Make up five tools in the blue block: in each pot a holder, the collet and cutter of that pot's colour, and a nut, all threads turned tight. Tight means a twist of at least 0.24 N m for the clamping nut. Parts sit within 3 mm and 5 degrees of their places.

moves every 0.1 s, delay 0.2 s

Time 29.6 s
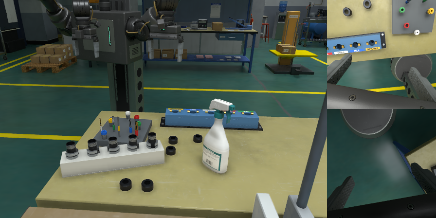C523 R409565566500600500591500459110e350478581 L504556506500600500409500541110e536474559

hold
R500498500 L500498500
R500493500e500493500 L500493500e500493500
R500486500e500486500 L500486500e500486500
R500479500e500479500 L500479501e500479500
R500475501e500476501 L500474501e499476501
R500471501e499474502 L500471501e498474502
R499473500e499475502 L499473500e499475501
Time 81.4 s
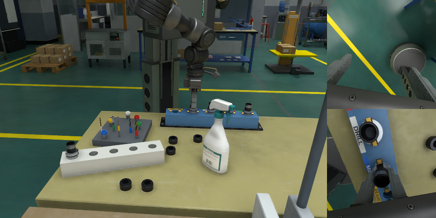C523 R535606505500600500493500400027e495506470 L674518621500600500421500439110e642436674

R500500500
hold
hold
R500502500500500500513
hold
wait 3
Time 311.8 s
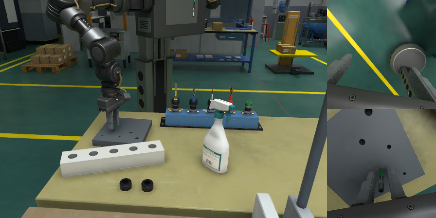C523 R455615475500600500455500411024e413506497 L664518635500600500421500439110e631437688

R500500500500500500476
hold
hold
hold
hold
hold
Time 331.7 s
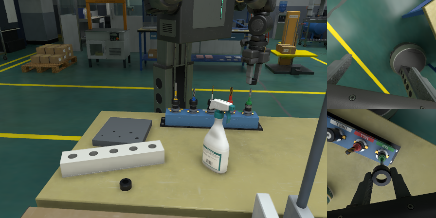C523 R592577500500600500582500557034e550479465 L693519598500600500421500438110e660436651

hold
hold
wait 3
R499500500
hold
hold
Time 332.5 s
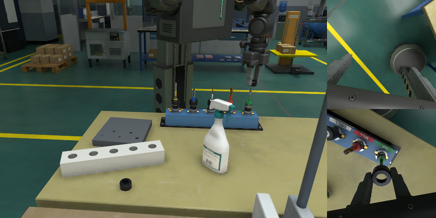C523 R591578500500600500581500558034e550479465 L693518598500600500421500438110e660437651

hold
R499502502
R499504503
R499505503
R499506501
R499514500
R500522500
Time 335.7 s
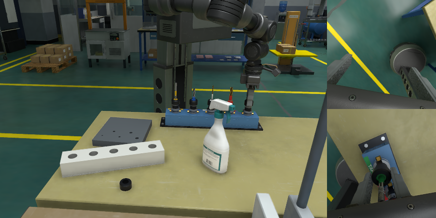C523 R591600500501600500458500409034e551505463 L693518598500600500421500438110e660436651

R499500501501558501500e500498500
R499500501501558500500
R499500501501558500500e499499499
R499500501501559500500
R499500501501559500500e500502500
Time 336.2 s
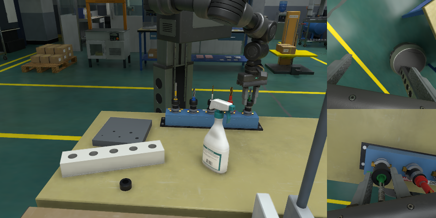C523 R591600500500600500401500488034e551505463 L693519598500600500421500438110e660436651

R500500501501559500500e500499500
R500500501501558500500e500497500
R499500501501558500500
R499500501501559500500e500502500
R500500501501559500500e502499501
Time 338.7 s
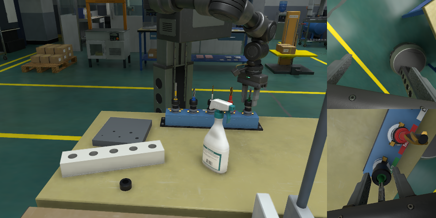C523 R591600500500600500429500571042e552501464 L693519598500600500421500438110e660436651

R499499500500442500500e503487502
R499499500500441500500
R500500500500441500500
R500499500500441500500e505487505
R500500500501442500500
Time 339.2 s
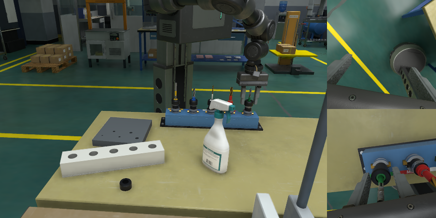C523 R591600500500600500403500476042e554495466 L693518598500600500421500438110e660437651

R500500500500441500500
R500500500500442499500e506488507
R500499500500441499500e501494501
R500499500500442500500
R499501500500441500500e500500500
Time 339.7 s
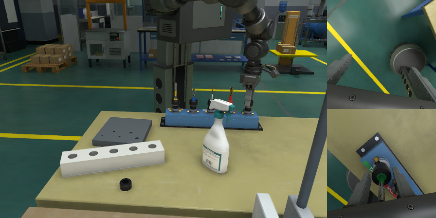C523 R591599500500600500469500405042e557490469 L693518598500600500421500438110e660436651

R500500499500441500500e498501498
R500500500501441500500
R500500500500441500500e500499500
R499500500500441500500e500499500
R500500501500441500500
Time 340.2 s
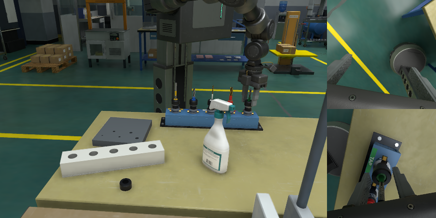C523 R591600500500600500565500424042e557490469 L693518598500600500421500438110e660436651

R500500500500441500500e499502499
R500500500500441499500
R500500500501441500500
R500499499500444500500
R500499500500455500500
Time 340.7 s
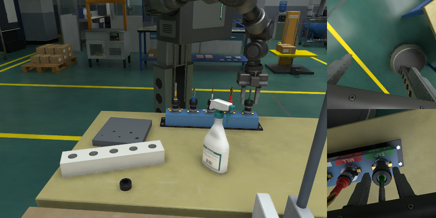C523 R591600500500600500599500516042e557489469 L693518598500600500421500438110e659437651

R500500501500468500500
R500500500500483500500
hold
hold
R499500500500500500482
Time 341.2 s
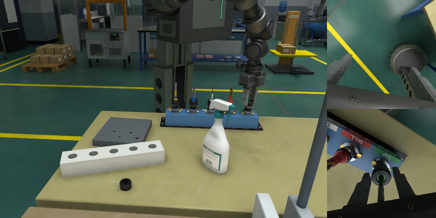C523 R591600500500600500579500561042e558487471 L693518598500600500421500438110e659437651

hold
hold
hold
hold
hold
hold
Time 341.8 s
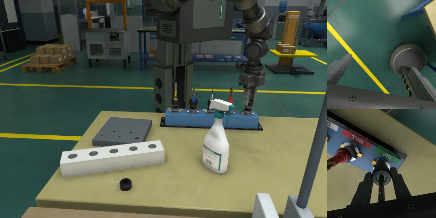C523 R591600500500600500579500561034e558487471 L693518598500600500421500438110e659437651

hold
R500500500500523500500
R500500500500546500500
R500500499500559500500
R500500500500560500500e496510495
R500500500500559500500
R499500500500559500500
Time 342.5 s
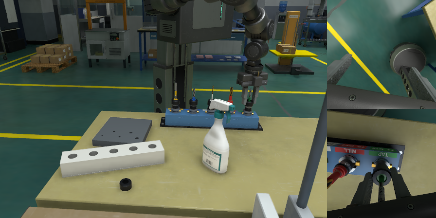C523 R591600500500600500600500505034e556491468 L693518598500600500421500438110e659437651

R499500500500559500500
R499500500500559500500
R499500500500559500500
R499500500500560501500e496510496 Le501500500
R499500500500559501500
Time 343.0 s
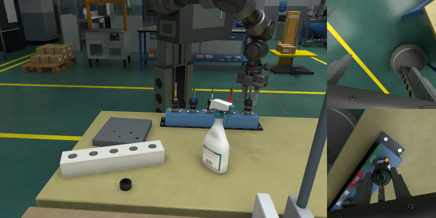C523 R591600500500600500556500417034e554497465 L693519598500600500421500438110e659437651

R499500500500559500500
R499500500500559500500
R499500500501559500500e497510497
R499500500501559501500
R499500501500559501500
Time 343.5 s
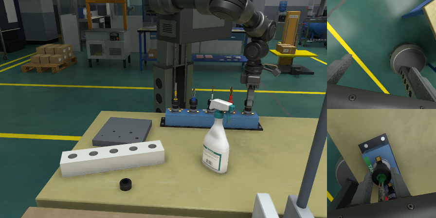C523 R591600500500600500467500406034e552502464 L693519598500600500421500438110e660437651

R499500501500559500500
R499500501500560500500e500501500
R499500501501560500500e500498500
R499500501501559500500
R499500501501559500500e500500500
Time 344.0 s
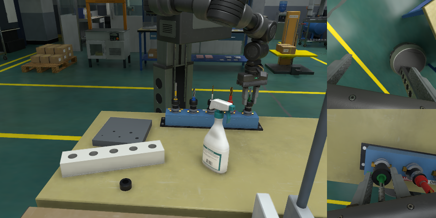C523 R591600500500600500400500490034e551505463 L693518598500600500421500438110e660437651

R500500501501560501500e500497500
R500500501501559500500
R500500501500559500500e500500500
R500500501500559500500e502497501
R500500501501559500500
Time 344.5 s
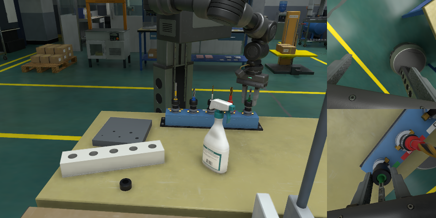C523 R591600500500600500440500580034e551506463 L693519598500600500421500438110e660437651

R500500500501559500500
R500500500500557500500e500501500
R500500500500547500500e502495501
R500500500500533500510
R500500500500517500508
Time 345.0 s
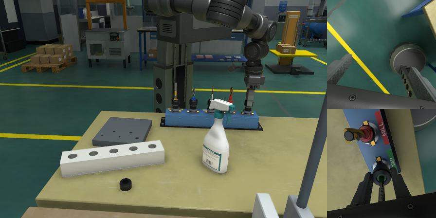C523 R591600500500600500535500594034e551506463 L693518598500600500421500438110e660437651

R500500500501506500500
hold
R500500500500500500500
R500500500
hold
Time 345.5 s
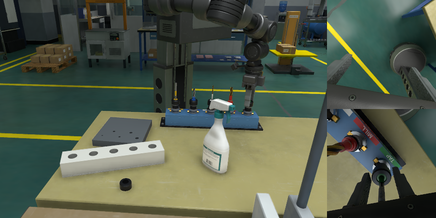C523 R591600500500600501554499584042e550506463 L693518598500600500421500438110e660437651

hold
hold
R499500500500477500500
R499500500500454500500e503488502
R500500500500441500500
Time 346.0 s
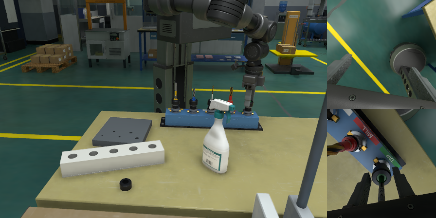C523 R591600500500600500546500589042e550506463 L693518598500600500421500438110e660437651

R501499500500440500500
R500500501500440500500
R499499500500440500500e504487502
R499500500500440499500
R500500500500440499500
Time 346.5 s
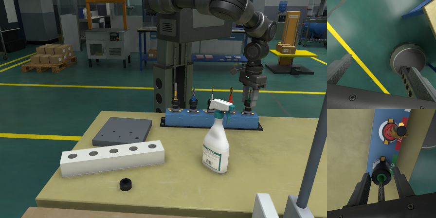C523 R591600501500600500456500590042e552501464 L693519598500600500421500438110e660436651

R500499500500440500500e506487506
R500499500500441500500
R500500500500440500500
R499500500500440500500e505489505
R500500500500440500500
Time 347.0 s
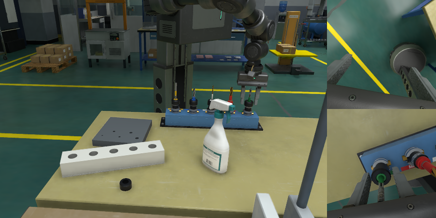C523 R591600500500600500400500497042e555494466 L693518598500600500421500438110e659437651

R500500500500440500500
R500500500500440500500e501497501
R500499500500440500500
R499500500500440500500e500499500
R499500500500441499500e498500498
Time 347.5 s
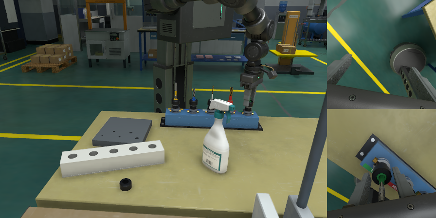C523 R591600500500600500452500412042e557491468 L693519598500600500421500438110e660437651

R500500500500440499500
R500500499500440500500e500500500
R500500500500440500500
R500500501500440500500e499502499
R500499500500439500500e500501500
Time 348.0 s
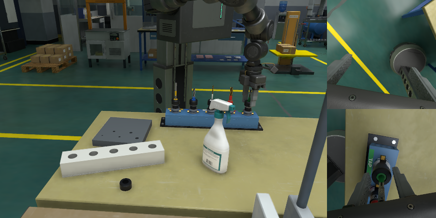C523 R591600500500600500551500414042e557490469 L693519598500600500421500438110e660437651

R500500500500440500500
R500500499500440500500e500500500
R500500500500440500500
R500500500500440500500
R500500500500442500500
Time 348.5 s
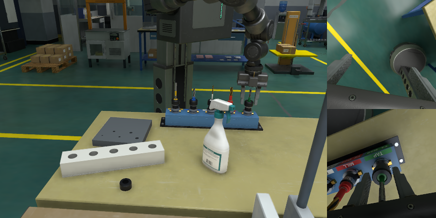C523 R591600500500600500600500490042e557490469 L693519598500600500421500438110e660437651

R499500500500453500500
R500499500500467500500
R499500500500483500500
R500500500
hold
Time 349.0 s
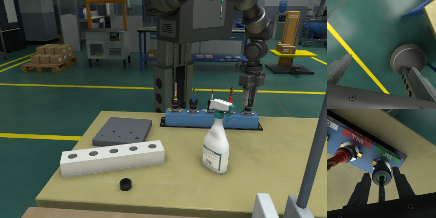C523 R591600500500600500575500566042e559486471 L693518598500600500421500438110e660437651

R500500500500500500482
hold
hold
hold
hold
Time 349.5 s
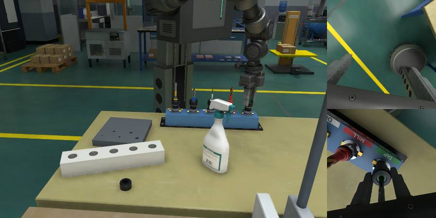C523 R591600500500600500575500566034e559486471 L693518598500600500421500438110e660437651

hold
R500500500500523500500
R500500500500547500500
R499500500500560500500
R499500500500560500500
R499500500500560500500
R499500500500560500500
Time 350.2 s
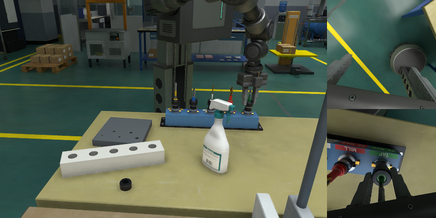C523 R591600501500600500599500511034e557491468 L693519598500600500421500438110e660437651

R499500500500560500500e495511495
R499500500500560500500
R499500500500560500500
R498500500500560500500
R498500500500559500500
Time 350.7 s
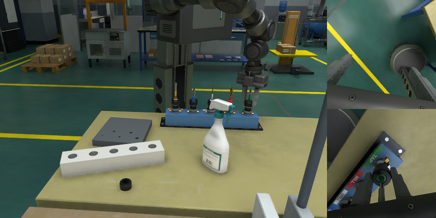C523 R591600500500600500559500420034e554497465 L693519598500600500421500438110e659437651

R498500500500560500500e496509497 Le501500500
R498500500501560501500
R499500500501560501500
R499500501500560501500
R499500501500560501500
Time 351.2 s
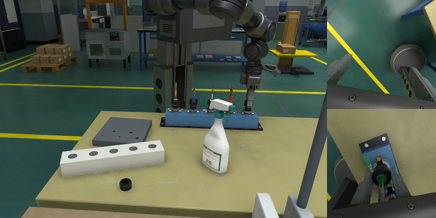C523 R591600500500600500461501408034e551503463 L693519598500600500421500438110e660437651

R499500501500560500500e498506499
R499500501500560500500e500497500
R499500501500560500500
R499500501500560500500e500502500
R499500501501560500500e502498501
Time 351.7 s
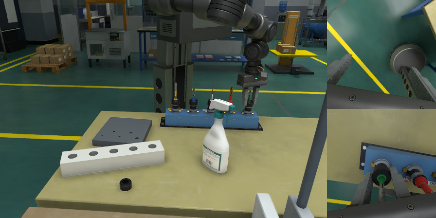C523 R591600500500600500401500487034e551505463 L693518598500600500421500438110e660437651

R499500501501560500500
R499500501500560501500e501502501
R499500501500561501500e500498500
R499500501500560500500
R500500501500560500500e500501500
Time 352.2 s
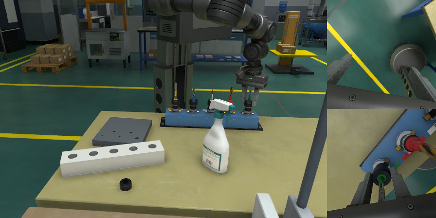C523 R591600500500600500439500579034e551505463 L693518598500600500421500438110e660437651

R500500501501559501500e500497500
R500500500501557500500
R500500500500546500500
R500500500500533500510e498504499
R500500500501517500508
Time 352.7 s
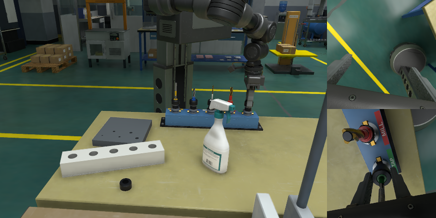C523 R591600500500600500535500594034e550507463 L693519598500600500421500438110e660437651

R500500500501507500500
hold
hold
hold
R499499500500478500500
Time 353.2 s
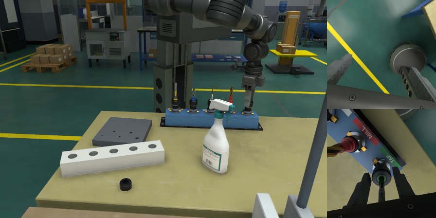C523 R591601500500600501555499584042e550507463 L693519598500600500421500438110e660437651

R499499500499456500500
R500500500499444500500e506488504
R500500500500444500500
R500500500500445500500
R500500500500444500500
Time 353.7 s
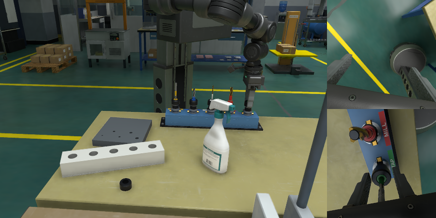C523 R591600500500600500491500600042e552503464 L693518598500600500421500438110e660436651

R500500500500443500500e505489504
R500499500500443500500
R500499500500444500500
R500499500500444500500e506487506
R499500500500444500500
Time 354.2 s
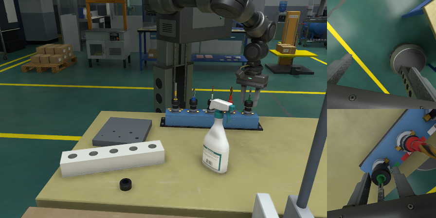C523 R591600500500600500412500548042e554498465 L693518598500600500421500438110e660437651

R499500500500444500500
R500499500500444500500e505489505
R500500500500444500500
R500500500500443500500
R499501500500444500500
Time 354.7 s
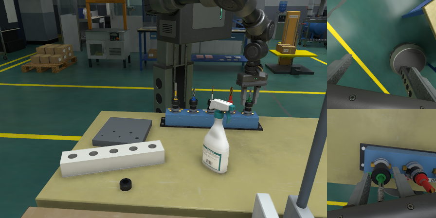C523 R591600500500600500411500455042e556492468 L693518598500600500421500438110e660437651

R500499500500444500500e500497500
R500499500500444500500
R500500500500444500500e500502500
R500500499500444500500
R500500500500444500500e499500499
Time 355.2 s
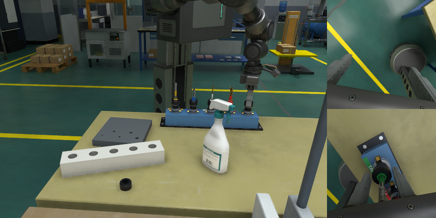C523 R591600500500600500487500401042e557490469 L693518598500600500421500438110e660437651

R500499500500444500500e499502499
R499500501500443500500
R499500500500444500500e499501499
R500500499500444500500
R500500500500444501500e501498501
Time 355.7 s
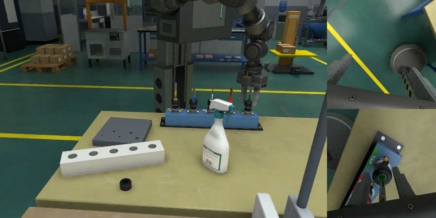C523 R591600500500600500575499434042e557490469 L693518598500600500421500438110e660437651

R500500499500444501500e500502500
R500500501500444500500
R500500500500444500500
R500500500500446500500
R500500500500456500500
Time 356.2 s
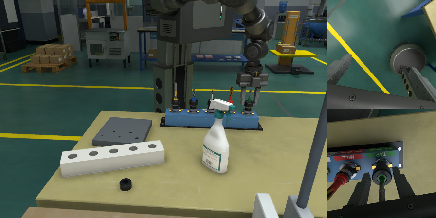C523 R591600500500600500597500525042e557489469 L693518598500600500421500438110e660437651

R500500500500470500500
R500499500500484500500
hold
R499500500
R499500500500500500482
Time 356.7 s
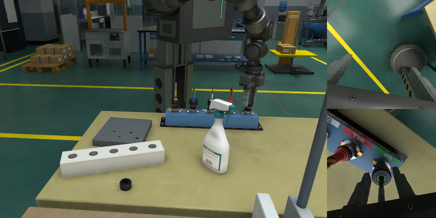C523 R591600500500600500575500567042e559487471 L693518598500600500421500438110e660437651

hold
R500500500
hold
hold
hold
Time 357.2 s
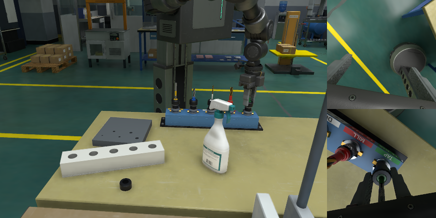C523 R591600501500600500574500567034e559487471 L693518598500600500421500438110e660437651

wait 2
R500500499500523500500
R500500499500545500500
R500500499500556500500
R499500499500556500500
R499500499500557500500
R499500499500558500500
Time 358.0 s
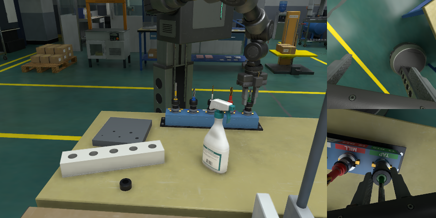C523 R591600501500600500599500515034e557491468 L693519598500600500421500438110e660437651

R499500499500557500500
R499501499500557500500e496509496
R499501499500557500500
R498501500500557500500
R498501500500557500500
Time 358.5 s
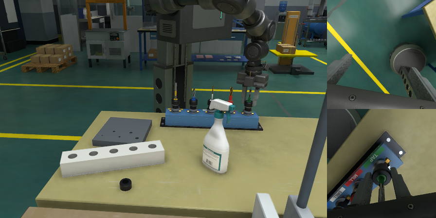C523 R591600500500600500566500425034e554497466 L693518598500600500421500438110e660437651

R498501500500557500500
R498501500500557500500
R498501500500557501500e497509498
R498501500500557501500
R498501501500558501500
